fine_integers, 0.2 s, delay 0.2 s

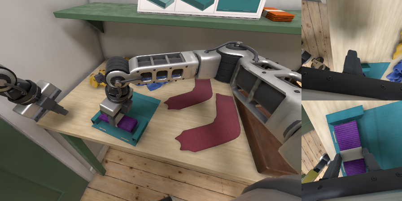R 432 0 58, 16 17 -97, 73 -69 0, 51. L 507 187 73, 24 -24 -94, 69 -65 34, 0. Base. Head -18 45. Camera 117 -26 429, 68 -23 -70, -32 -95 0
43243,-17,5814,-27863,-12011,-3263,5144,50748,18749,7325,25878,11157,1845,0,0,0,0,-3228,7778

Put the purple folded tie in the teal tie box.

43355,321,3857,-27869,-12005,-3252,3973,50742,18742,7343,25877,11158,1843,0,9,9,3,-3241,7772
